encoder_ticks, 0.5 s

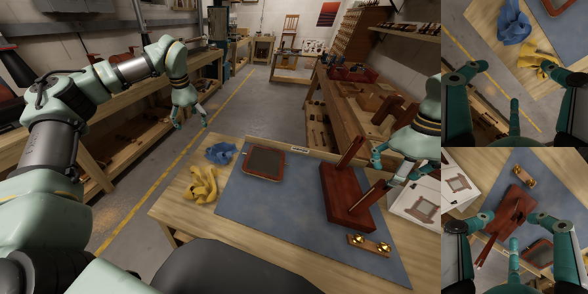R joints 111 44 -101 90 -124 122 85, 533 -309 269, 3 -14 -99, -13 98 -14, 60, tips 0 -47 147, 30 15 145, -30 15 146. L joints 107 51 -91 88 -121 112 -99, 565 328 287, 19 -5 -98, -16 -99 1, 99, tips 0 58 146, 50 -29 147, -50 -29 147. Torso joints 380. Base. Head 21 40. Camera 106 31 604, 71 28 -65, 36 -93 0
3308,2554,903,3077,633,3435,3012,60,0,-47,147,30,15,145,-30,15,146,3261,2628,1016,3049,666,3325,925,99,0,58,146,50,-29,147,-50,-29,147,380,0,0,2048,2289,2505

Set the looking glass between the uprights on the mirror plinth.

3262,2474,934,3005,658,3237,2664,100,0,-59,147,50,29,147,-50,29,147,3080,2521,1116,2993,582,3077,1228,100,0,58,146,50,-29,147,-50,-29,147,380,0,0,2048,2289,2505
